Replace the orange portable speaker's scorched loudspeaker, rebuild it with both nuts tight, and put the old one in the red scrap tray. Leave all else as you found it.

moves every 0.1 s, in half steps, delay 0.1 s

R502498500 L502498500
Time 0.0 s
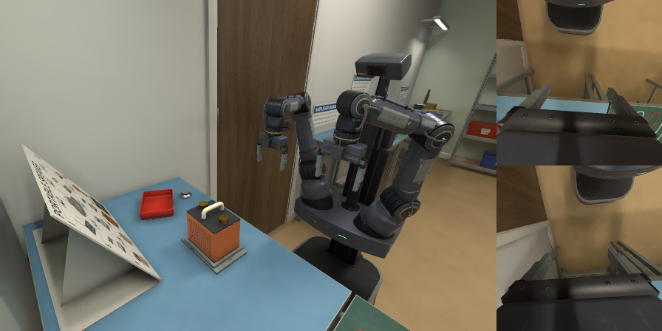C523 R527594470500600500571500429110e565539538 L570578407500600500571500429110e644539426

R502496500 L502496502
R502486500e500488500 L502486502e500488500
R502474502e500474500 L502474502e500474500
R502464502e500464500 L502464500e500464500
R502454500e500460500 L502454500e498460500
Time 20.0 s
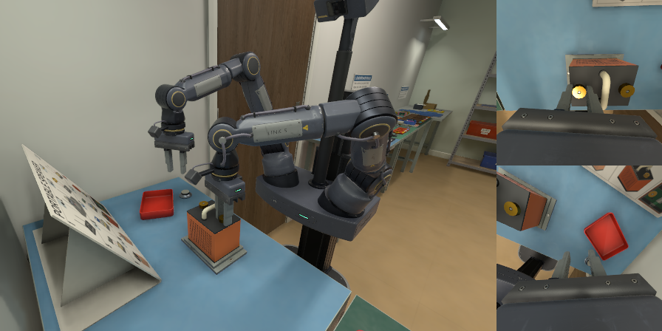C523 R446583421500600500402500521034e497502477 L488595376501600500422500563025e565519377

L502498502500390500500
L502498502500390500500e494492516
L502498502500388500500
L502498502500388500500
L502498502500392500500
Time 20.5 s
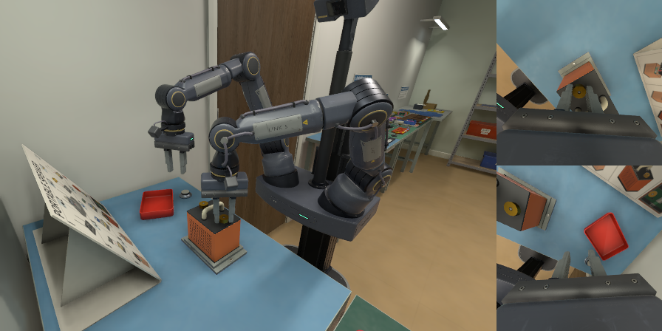C523 R446583421500600500402500521034e497502477 L488595376500600500404500473025e564516381

L502498502500390500500
L502498502500390500500
L502498500500388500500
L502498500500390500500
L502498500500390500500
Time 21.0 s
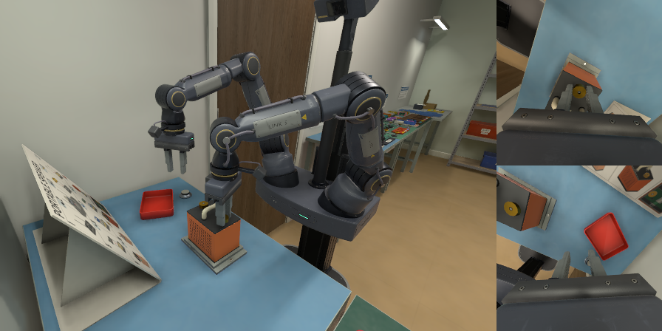C523 R446583421500600500402500521034e497502477 L488595376500600500474500404025e562513388

L502498500500390500500
L502498500500390500500
L502498500498390500500
L502498500498388500500
L502498500500388500500
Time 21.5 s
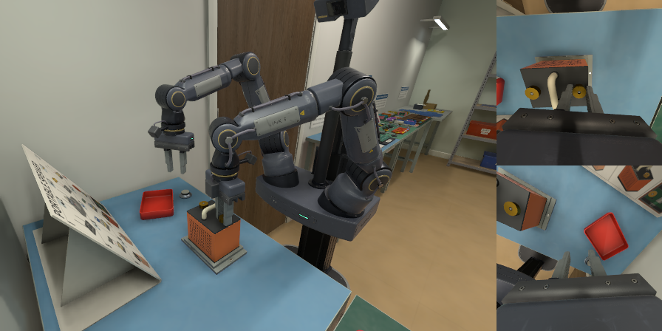C523 R445583421500600500402500521034e497502477 L488595376500600500570500428025e560511395

L502498500500390500500
L504498500500392500500
L504498500498388500500
L504498500498390500500
L502498500500390500500
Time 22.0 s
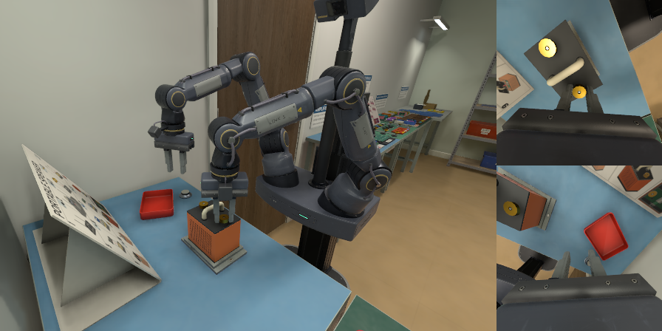C523 R445583421500600500402500521034e497502477 L488595376500600500594500535025e556509404

L502498500500390500500
L504498500500390500500
L504498500500388500500
L504498500500388500500
L504498500500398498510
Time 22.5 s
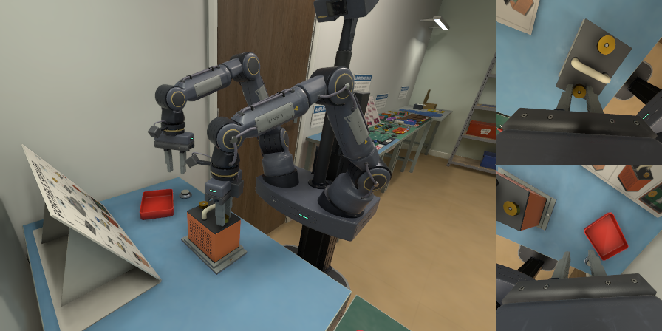C523 R445583421500600500402500521034e497502477 L488594376500600500528500596025e554510411

L504498500500436498507
L502498500498476500500
hold
hold
L502500502
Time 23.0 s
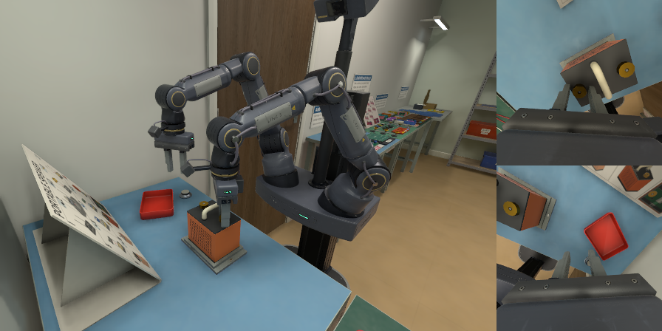C523 R445583421500600500402500521034e497502477 L488594376500600500478500598032e551510415

hold
hold
hold
L502498500500546500500
L502498500502594500500
L504498498502610500500
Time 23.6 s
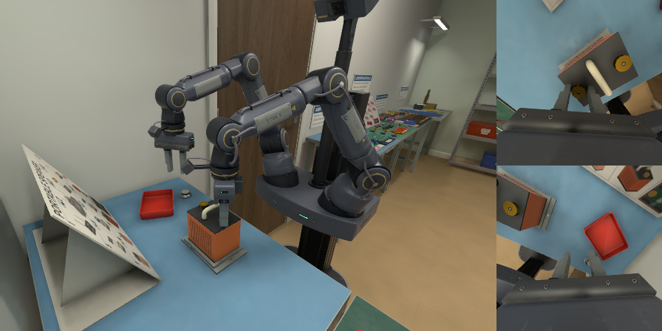C523 R445583421500600500402500521034e497502477 L488594376500600500502500600032e552510414

L504498500500610500500
L502498502500612500500
L502498500500610500500
L502500500500610500500
L502500502500612500500
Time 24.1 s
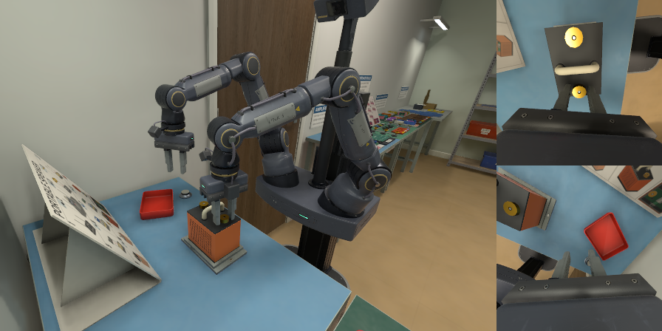C523 R445583421500600500402500521034e497502477 L488594376500600500587500549032e556509405

L502498502502612500500
L502498500502612500500
L502498500500610500500
L502498500500610500500
L502498500500610500500
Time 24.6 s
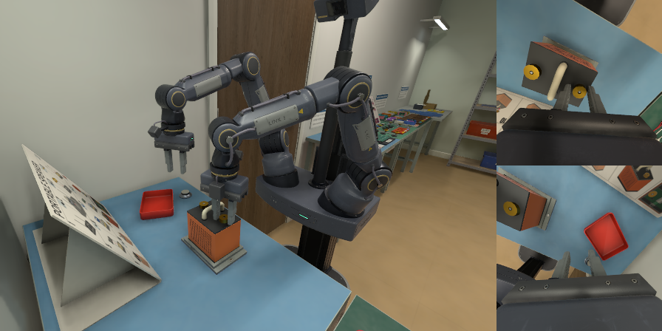C523 R445583421500600500402500521034e497502477 L488594376500600500580500440032e560510396

L502498500500610500500
L502498502500610500500
L502500502500612500500
L502500500500610500500
L502498500500610500500
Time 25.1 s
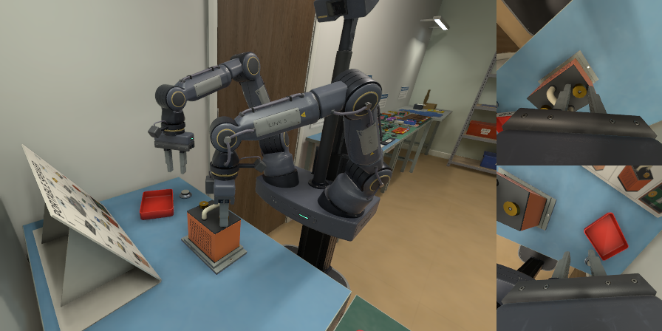C523 R445583421500600500402500521034e497502477 L488595376500600500500500400032e562512390

L502498500500612500500
L502498502500608500500
L502500502500610500500
L502500502500610500500
L502498502500612500500
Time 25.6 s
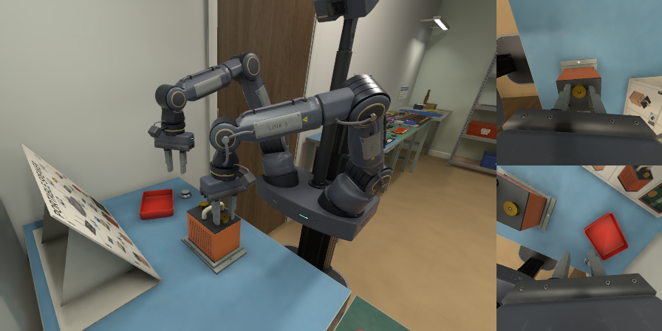C523 R445583421500600500402500521034e497502477 L488595376500600500414500450032e563515383

L502498500500612500500
L502500500500608500500
L502500500500610500500
L502498502500610500500
L502498502500612500500
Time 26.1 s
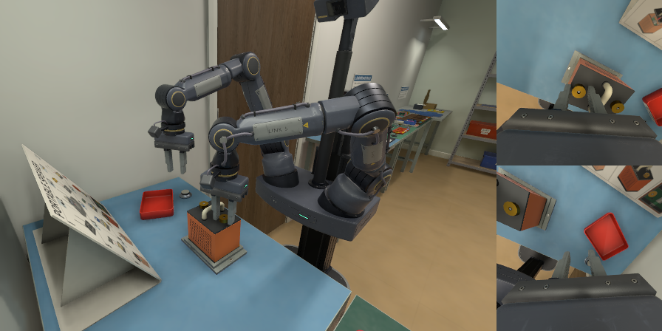C523 R445583421500600500402500521034e497502477 L488595376500600500413500549032e565519377

L502498500500612500500
L502498500500602500500
L502498500500564500500
L502498502500524500500
hold
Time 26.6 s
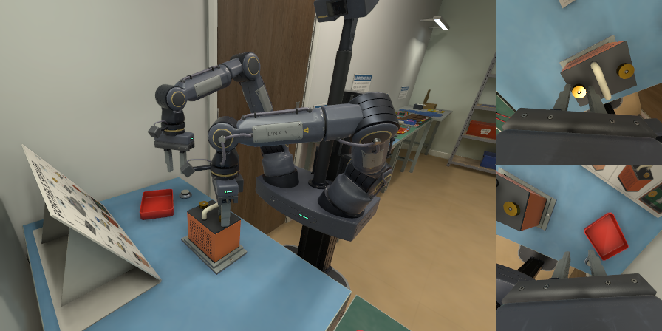C523 R446583421500600500402500521034e497502477 L488594376500600500476500597032e565523373

L502500502500498500488
hold
hold
hold
hold
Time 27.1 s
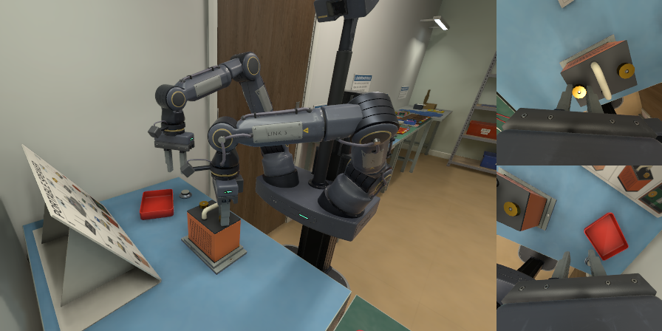C523 R446583421500600500402500521034e497502477 L488594376500600500476500597025e565523373

hold
L502498502500454500500
L502498502500408500500
L502498502500390500500
L502498502500390502500
L502498502500390502500
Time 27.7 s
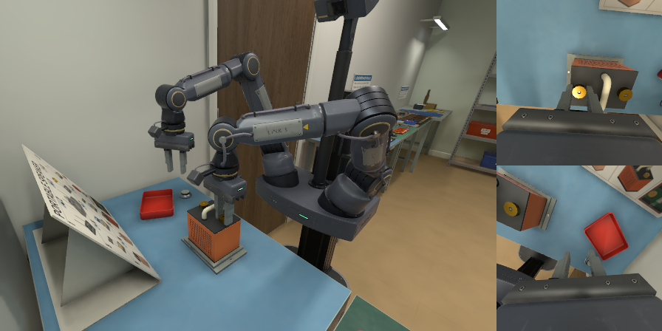C523 R446583421500600500402500521034e497502477 L488594376500600500422500563025e565520376

L502498502500388500500e494490516
L502498502500390500500
L502498502500388500500
L502498502500390500500
L502498502500392500500
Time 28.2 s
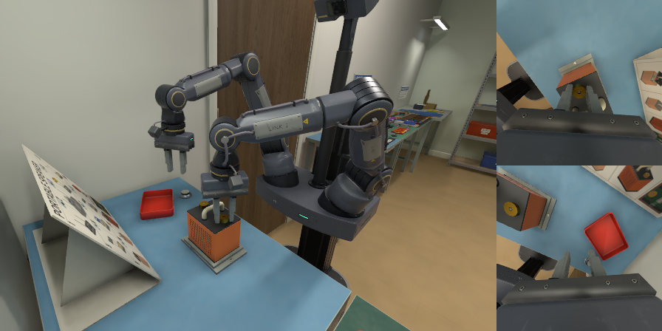C523 R446583421500600500402500521034e497502477 L488594376500600500407500464025e564516381

L502498502500392500500
L502498502500388500500
L502498502500388500500
L502500502500388500500
L502500500500390500500
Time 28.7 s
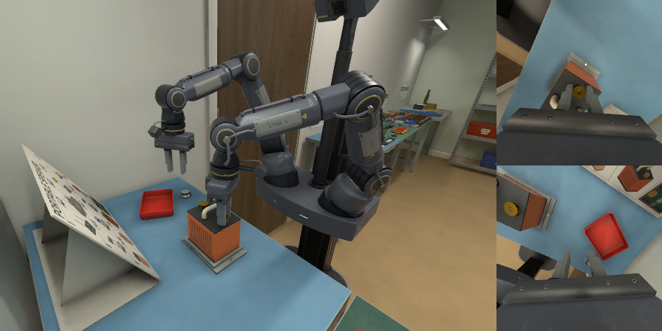C523 R446583421500600500402500521034e497502477 L488594376500600500495500400025e562512389

L502500500500390500500
L502500500500390500500
L502500500498392500500
L502500500498388500500
L502500500500388500500
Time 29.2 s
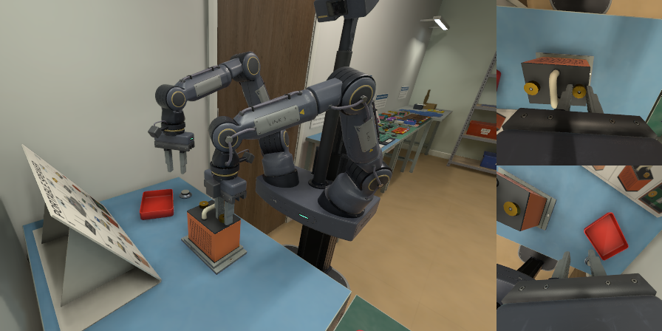C523 R446583421500600500402500521034e497502477 L488594376500600500577500436025e560511395

L502500500500388500500
L502500500498392500500
L502500500498390500500
L502500500500388500500
L502500500500388500500
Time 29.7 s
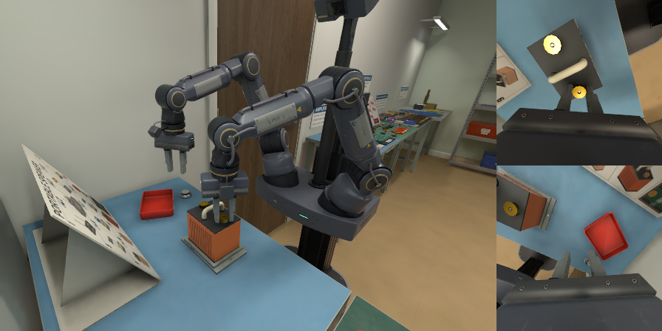C523 R445583421500600500402500521034e497502477 L488594376500600500594500534025e557509402

L504500500498388500500
L504500500498388500500
L504500500500388500500
L504500500500390500500
L504500500498396500510
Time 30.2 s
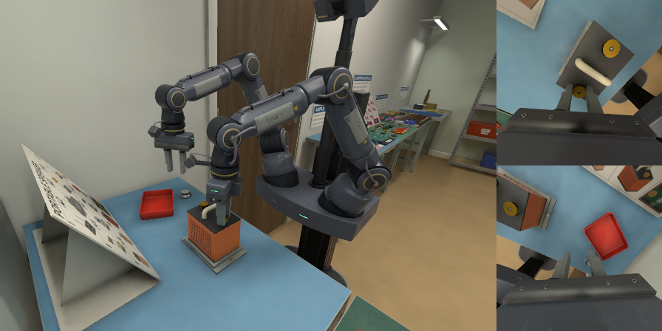C523 R445583421500600500402500521034e497502477 L488594376500600500507500600025e553510412

L504500500498436500507
L504500500500478500500
hold
hold
hold
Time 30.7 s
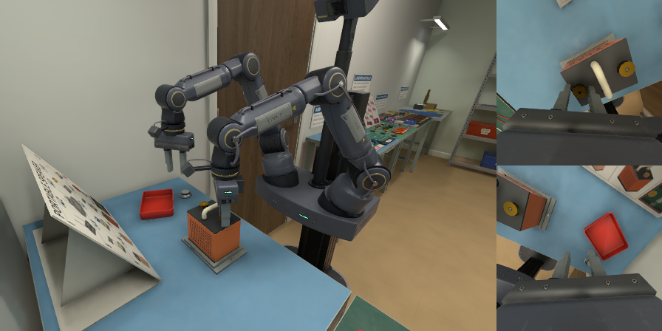C523 R445583421500600500402500521034e497502477 L488594376500600500479500598032e552510415

hold
L500498500500500500500
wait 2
L504498502
L504498502500508500500
L502498500500546500500
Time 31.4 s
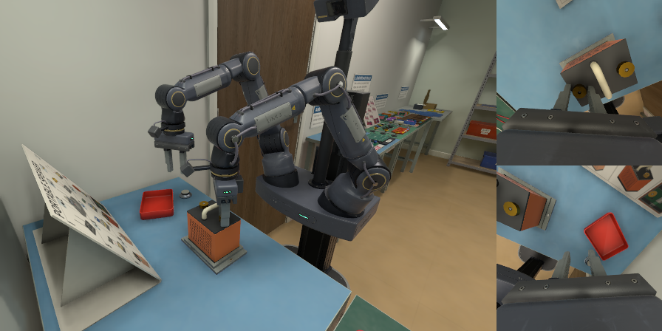C523 R445583421500600500402500521034e497502477 L488594376500600500479500598032e551510415

L502500500500588500500
L502498500500608500500
L502498500500608500500
L502498500500610500500
L502498500500610500500
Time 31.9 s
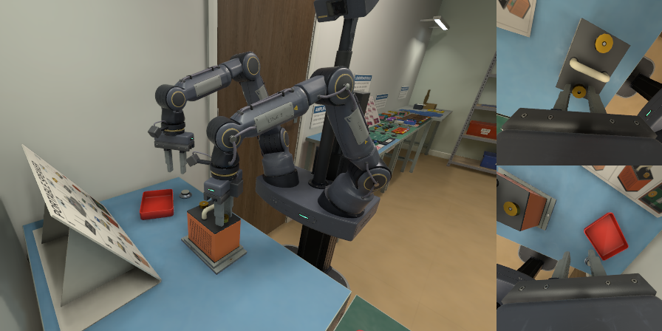C523 R445583421500600500402500521034e497502477 L488594376501600500551500586032e554509409

L502498502502610500500
L502500502502612500500
L502498500500608500500
L504498500500608500500
L504498500500610500500
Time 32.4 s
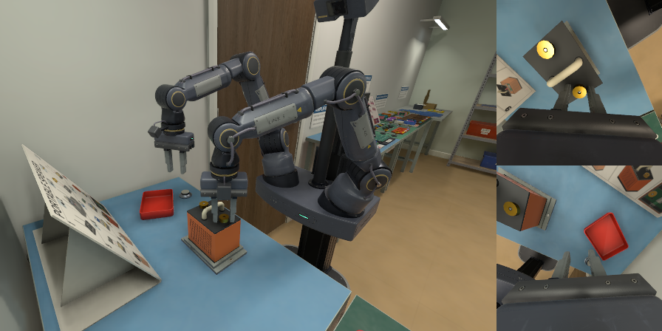C523 R445583421500600500402500521034e497502477 L488594376500600500600500499032e558510401

L502500500500610500500
L500498502500608500500
L502498502500610500500
L502498500500612500500
L502500500500612500500
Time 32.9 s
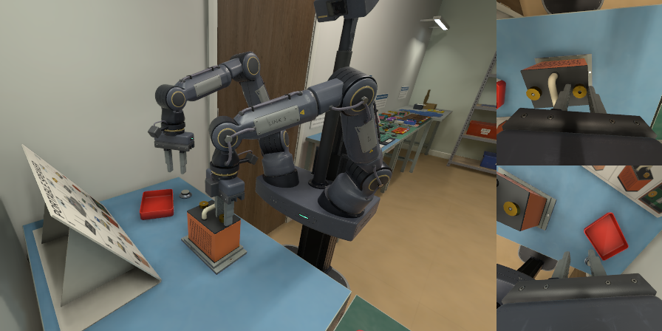C523 R445583421500600500402500521034e497502477 L488594376500600500550500413032e561511393

L502498500500610500500
L502498502500610498500
L502498502500610500500
L502500502500612500500
L504500500500610500500
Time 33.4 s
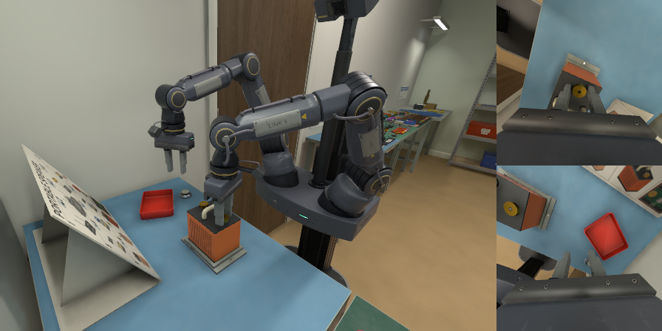C523 R445583421500600500402500521034e497502477 L488594376500600500441500420032e563514385

L502498500500608500500
L502498500500608500500
L502498502500610500500
L502500502500610500500
L500500502500612500500
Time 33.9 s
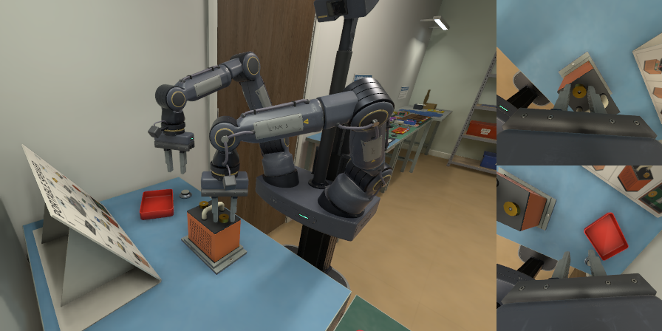C523 R445583421500600500402500521034e497502477 L488594376500600500400500499032e564517380

L502498500500610500500
L502498500500610500500
L502500500500612500500
L502500502500604500500
L502498500500562500500
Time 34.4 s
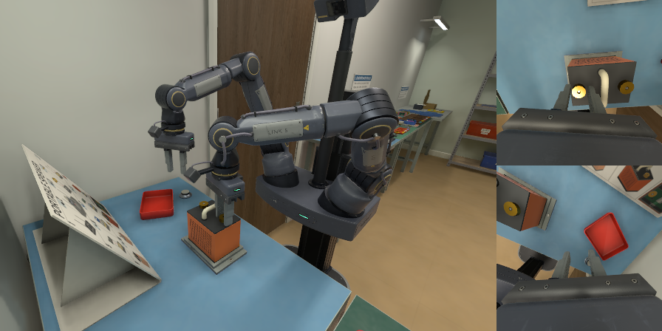C523 R446583421500600500402500521034e497502477 L488594376500600500450500587032e565521374

L502498502500524500500
hold
L502498502500500500488
hold
hold
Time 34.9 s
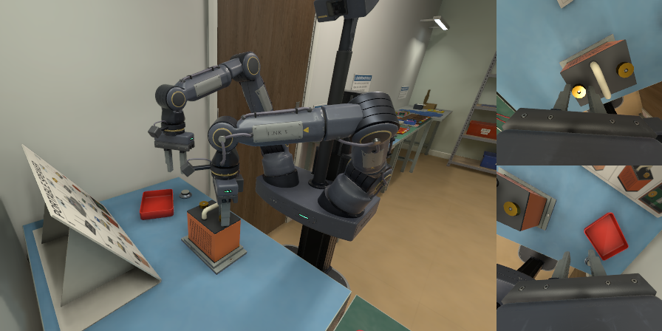C523 R446583421500600500402500521034e497502477 L488594376500600500476500597032e565523373

L502500500
hold
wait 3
L502500502500454500500
L502500502500406500500
L502500502500388500500e496488514
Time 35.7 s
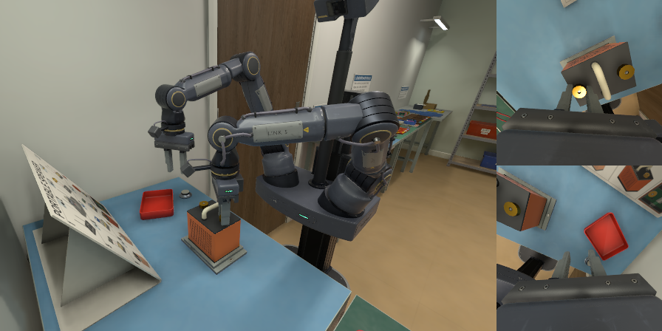C523 R446583421500600500402500521034e497502477 L488594376500600500464500593025e565522373

L502500502500390500500
L502500502500390500500
L502500502498390500500
L502500502498390500500
L502500502500390500500
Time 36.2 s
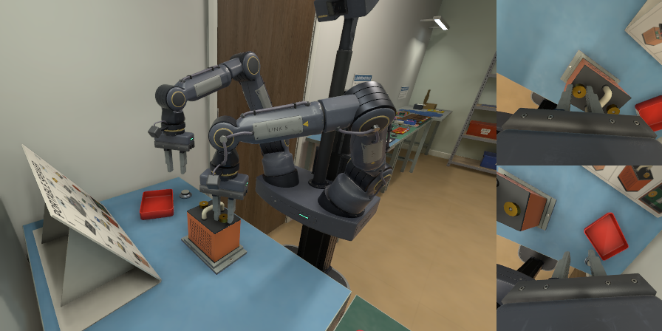C523 R446583421500600500402500521034e496501477 L488594376500600500400500504025e564517380

L502500502500392500500
L502500502500388500500
L502500502500388500500
L502500500500390500500
L502500500500390500500
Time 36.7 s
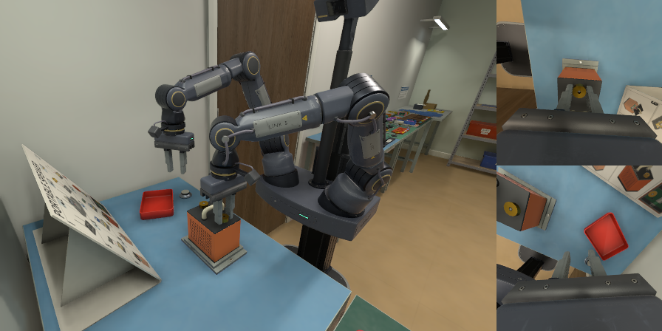C523 R446583421500600500402500521034e497501477 L488594376501600500445500416025e563513386

L502500500498390500500
L502500500498388500500
L502500500500390502500
L502500500500390502500
L502500500498392500500
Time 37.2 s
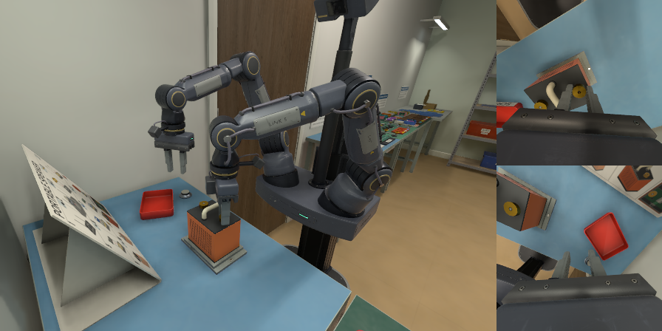C523 R445583421500600500402500521034e496502477 L488594376500600500545500411025e561511393

L502500500500390500500
L502500500500388500500
L502500500500388500500
L502500500500390500500
L502500500498390500500
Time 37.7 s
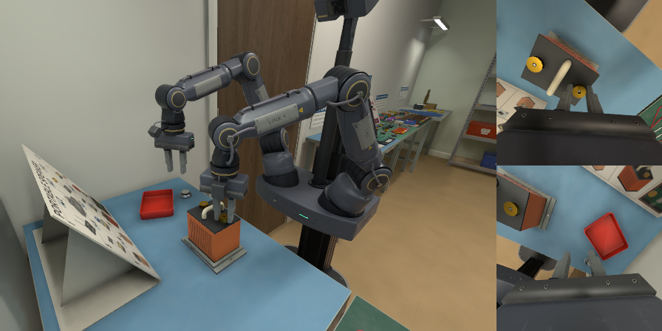C523 R445583421500600500402500521034e496502477 L488594376500600500599500483025e558509399

L504500500498388500500
L504500500500390500500
L504500500500388500500
L504500500500390500500
L502500500500390500500
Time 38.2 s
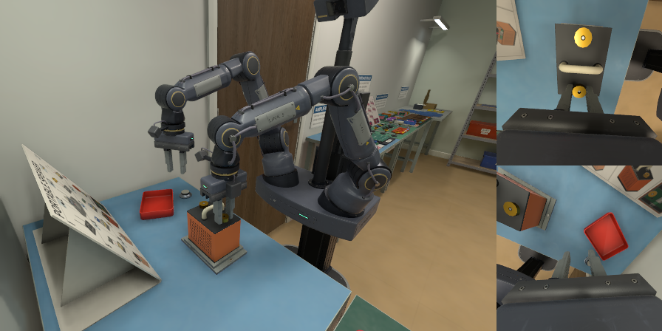C523 R445583421500600500402500521034e496502477 L488594376500600500564500577025e555509407

L502500500500390500500
L502500500498396500500
L504500500498434500500
L502500500500478500500
hold
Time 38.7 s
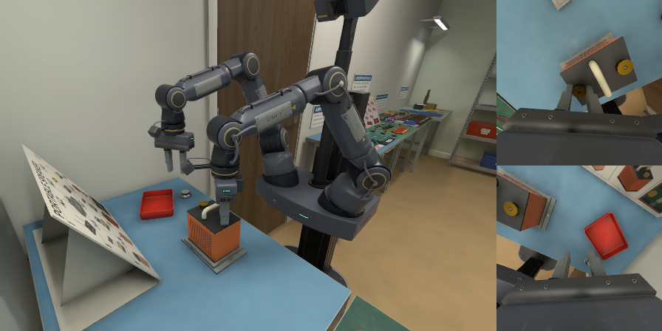C523 R445583421500600500402500521034e496501477 L488594376500600500480500598025e552510415

hold
L504496500
L504494500
hold
hold
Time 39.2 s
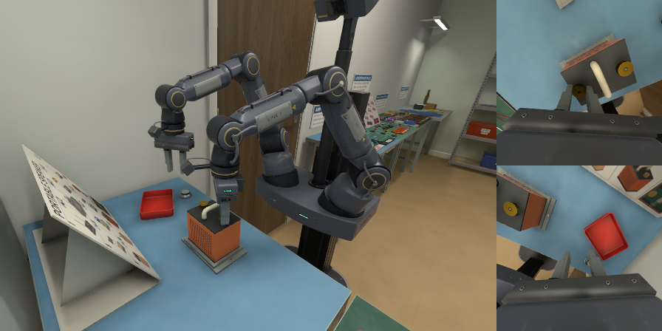C523 R445583421500600500402500521034e496502477 L488593376500600500479500598025e552510415

hold
L504480498
R506498498 L508464492
R518498484 L523472466
R533498466 L537496441
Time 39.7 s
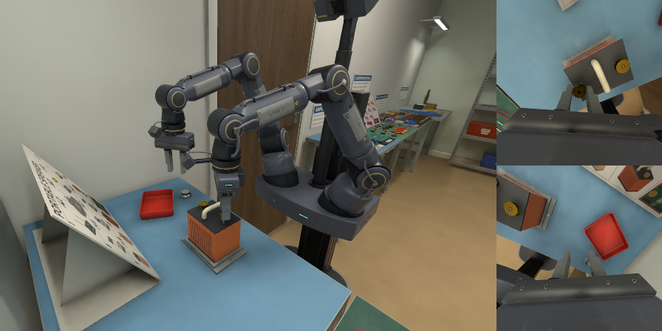C523 R446583421500600500402500521034e497501477 L489589374500600500479500598025e553509414

R549500447 L543526429
R563500431e512506468 L543552433
R571502423 L537574445
R571502423 L529586456
R563500431 L520588468
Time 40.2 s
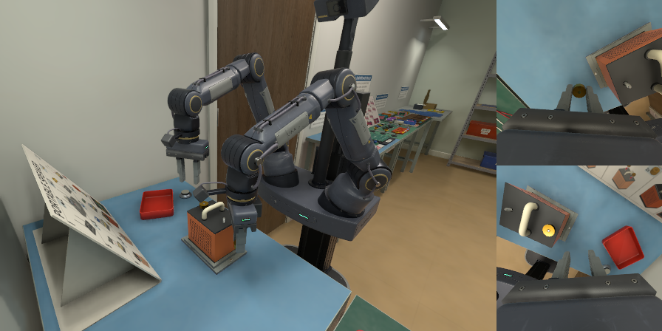C523 R461583404500600501402500521034e500502469 L499602357500600500479500598025e554511405

R553500443 L516586476
R539500459 L510574488
R524500476 L504556496
R512498490 L502536500
R506500498 L502522502500500500511
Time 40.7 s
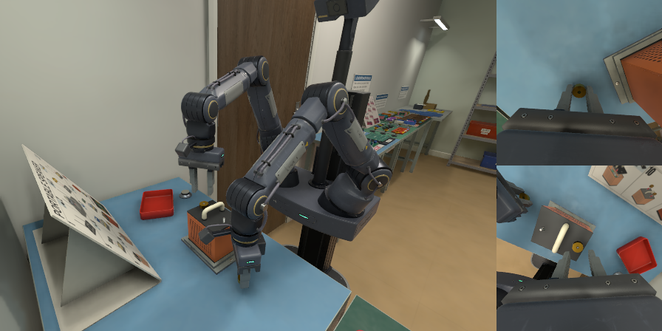C523 R472584392500600500402500521034e504505460 L502622352500600500479500598025e548518399

hold
L500502502
hold
R500498502
hold
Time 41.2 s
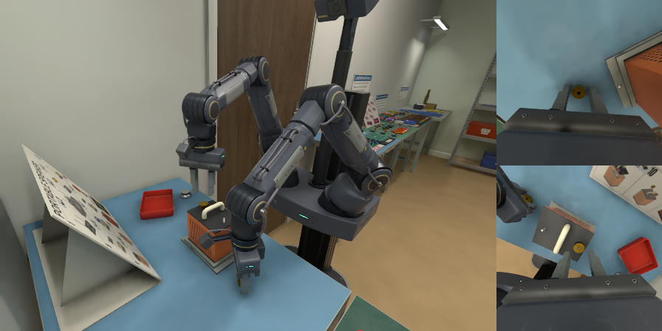C523 R472584391500600500402500521034e504505460 L502624352500600500479500598036e547520398

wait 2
R504514502
R504530502
R504538502 L502498500
R502538500
R502534500
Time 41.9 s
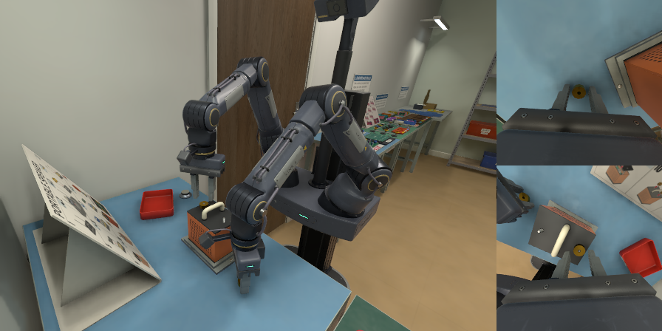C523 R472590391500600501402500521034e504506458 L502624352500600500479500598036e547520398

R502524502
R502512502
hold
hold
R502498502500500500483
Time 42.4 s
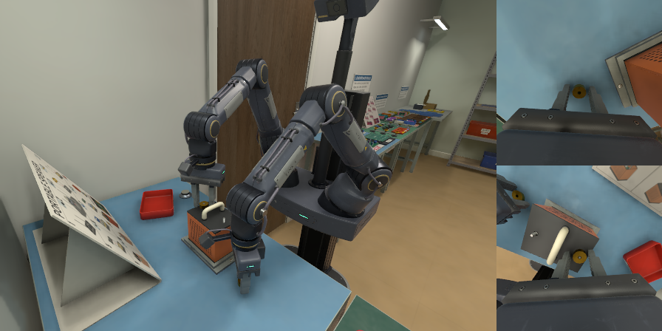C523 R473595391500600500402500521034e503507457 L502624352500600500479500598036e547520398

hold
hold
hold
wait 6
R502498500500500500492
R502498500500492500500
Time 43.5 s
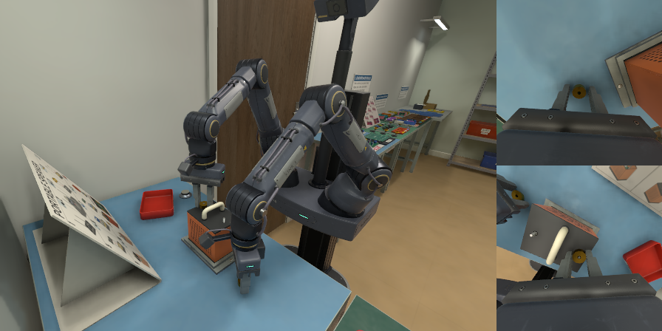C523 R472595392500600501402500521025e503507457 L502624352500600500479500598036e547520398

R502498500500484500500
hold
R502498500498494500500
hold
hold
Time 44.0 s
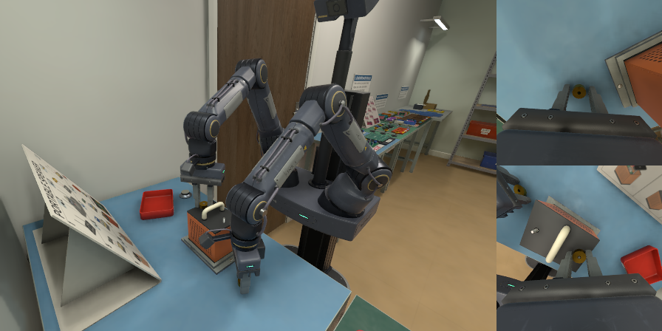C523 R472595392500600500401500513025e503507458 L502624352500600500479500598036e547520398

R502498500500454500500 L502482500
R502498500500408500500 L502460500
R502498500500390500500 L508436500500504500500
R504498500500390500500e468510514 L518422500500510500500
R504498500500388500500 L532412498500516500500
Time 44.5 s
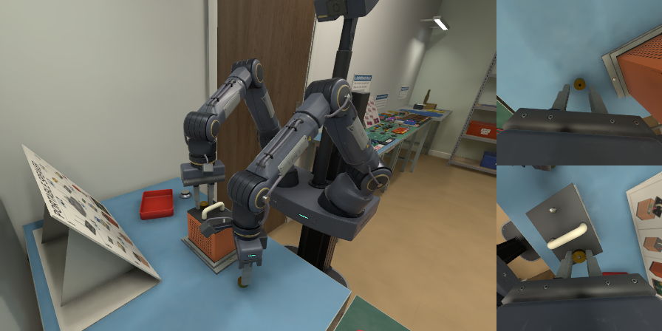C523 R472595391500600501413500451025e500507459 L503614352500600500481500598036e550516399

R504498500498392500500 L542416497500520500500
R504498500498392498500 L544416495500524500500
R504498500500390498500 L542418495500524500500
R504498500500390500500 L538430495500520500500
R504498502500390500500 L532442496500516500500
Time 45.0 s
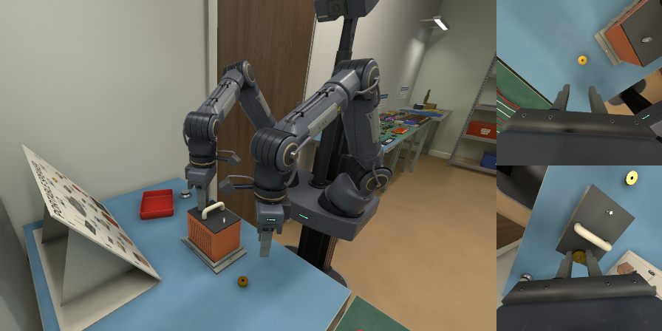C523 R472595391500600500496500400025e492510463 L513591351499600500501500600036e565505402

R504498502500388498500 L524458498500512498500
R504498502500390498500 L516474500500506498500
R504498502500392500500e470516508 L506488500500502500500
R504498502500388500500
R502498502500388498500
